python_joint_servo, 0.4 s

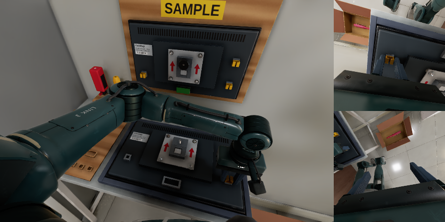R joints 107 78 -74 126 -67 114 -127, 305 -325 317, 0 0 -100, 0 -100 0, 110. L joints 75 7 -92 92 75 -86 95, 392 -48 59, 0 0 -100, -16 99 0, 26. Torso joints 395. Base. Head 24 41. Camera 106 34 531, 69 31 -66, 41 -91 0
right.servo_j([1.864, 1.369, -1.294, 2.195, -1.169, 1.987, -2.223])
right.gripper.move(0.110)
left.servo_j([1.312, 0.131, -1.608, 1.610, 1.315, -1.508, 1.657])
left.gripper.move(0.026)
torso.move(0.395)
base.move(0.000, 0.000, 0.000)
head.move(0.419, 0.720)

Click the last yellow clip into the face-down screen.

right.servo_j([1.863, 1.370, -1.295, 2.196, -1.170, 1.987, -2.223])
left.servo_j([1.324, 0.131, -1.607, 1.613, 1.329, -1.513, 1.663])
left.gripper.move(0.036)
